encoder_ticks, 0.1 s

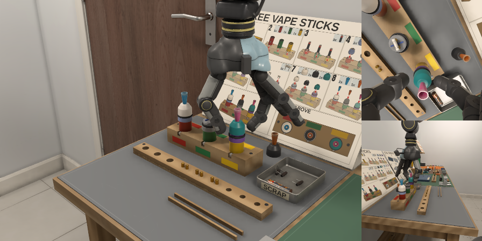R joints -13 35 0 109 0 36 42, 677 132 102, 1 -1 -100, 87 -50 1, 42, tips 0 -34 176, 30 112 168, 0 31 178, -30 116 164. Torso joints 499. Camera 145 -393 448, 54 73 -42, 79 -61 -3
1904,2442,2042,3284,2044,2462,2529,42,0,-34,176,30,112,168,0,31,178,-30,116,164,499

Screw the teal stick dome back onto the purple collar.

1965,2446,2118,3280,1978,2470,2298,42,0,-34,175,30,119,163,0,31,178,-30,124,158,499
